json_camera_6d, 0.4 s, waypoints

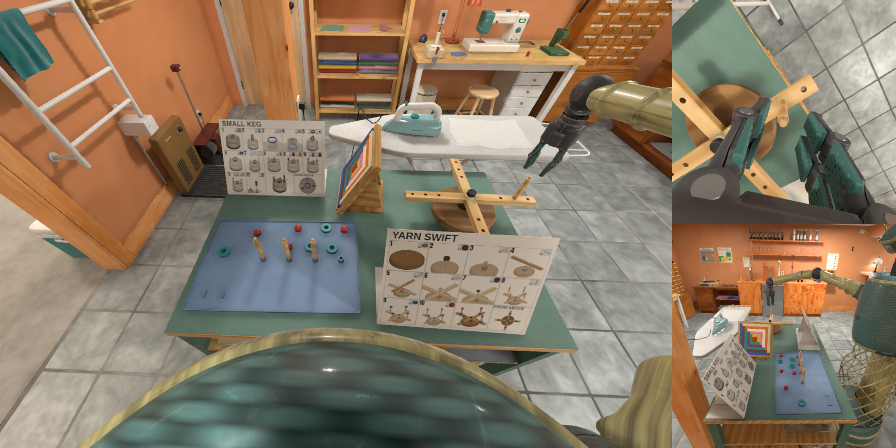R 677 -196 844, 1 65 76, 59 61 -53, 40. Base. Head 3 50. Camera 1564, 0 -64 -77
{"arm": {"position": [0.677, -0.196, 0.844], "rotation": [0.806, -0.459, 0.374, 0.592, 0.611, -0.526], "gripper": 0.040}, "base": [0.000, 0.000, 0.000], "head": [0.057, 0.875]}

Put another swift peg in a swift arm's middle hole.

{"arm": {"position": [0.603, -0.210, 0.796], "rotation": [0.766, -0.498, 0.407, 0.643, 0.579, -0.501], "gripper": 0.040}, "base": [0.000, 0.000, 0.000], "head": [0.058, 0.875]}
